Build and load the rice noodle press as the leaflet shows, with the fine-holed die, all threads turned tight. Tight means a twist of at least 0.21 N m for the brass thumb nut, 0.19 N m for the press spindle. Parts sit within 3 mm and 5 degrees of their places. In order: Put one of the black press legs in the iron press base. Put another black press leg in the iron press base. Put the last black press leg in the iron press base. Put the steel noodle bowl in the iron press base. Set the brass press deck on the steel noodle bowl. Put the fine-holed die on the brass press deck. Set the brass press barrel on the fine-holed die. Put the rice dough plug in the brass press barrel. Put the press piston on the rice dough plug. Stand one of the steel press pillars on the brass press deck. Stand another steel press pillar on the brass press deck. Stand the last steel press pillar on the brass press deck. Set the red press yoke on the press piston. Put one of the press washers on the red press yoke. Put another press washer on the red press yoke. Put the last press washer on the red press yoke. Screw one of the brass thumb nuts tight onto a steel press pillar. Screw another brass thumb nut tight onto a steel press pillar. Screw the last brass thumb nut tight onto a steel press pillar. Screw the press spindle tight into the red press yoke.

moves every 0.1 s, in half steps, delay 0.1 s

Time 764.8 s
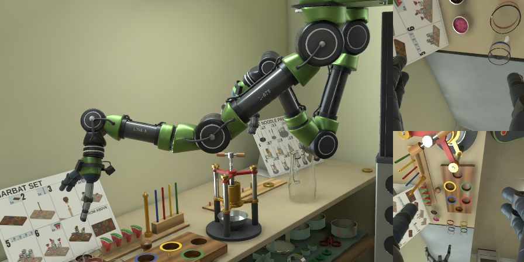C511 R529581667473596490576515437112t500435645i512563647m488564646e602603678 L404618594452587508551535421126t500575645i512426647m488426647e508572595

hold
hold
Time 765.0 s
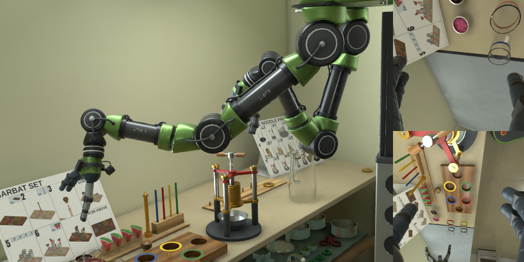C511 R529581667473596490576515437112t500435645i512563647m488564646e602603678 L404618594451587508551535421126t500575645i512426647m488426647e508572595

done
